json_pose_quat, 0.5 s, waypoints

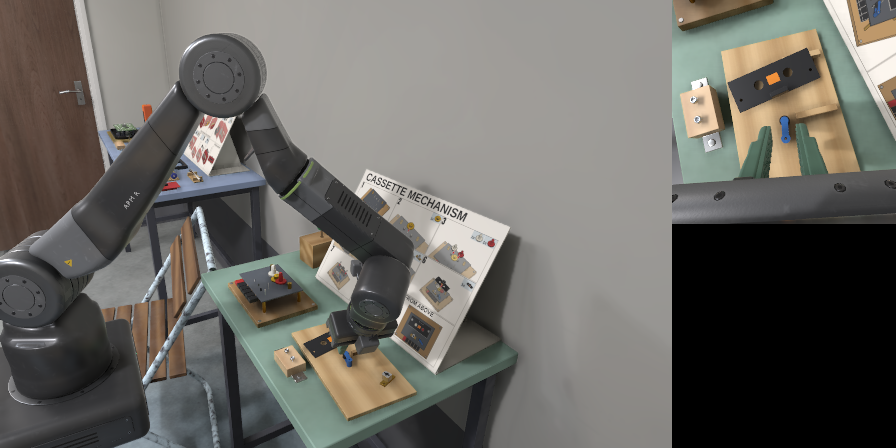R 529 -162 57, 9 52 -85, 98 -18 0, 24. Camera 165 -759 607, 44 80 -40, 88 -47 2
{"arm": {"position": [0.529, -0.162, 0.057], "rotation": [0.176, -0.740, -0.615, -0.209], "gripper": 0.024}}

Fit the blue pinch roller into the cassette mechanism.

{"arm": {"position": [0.530, -0.162, 0.030]}}
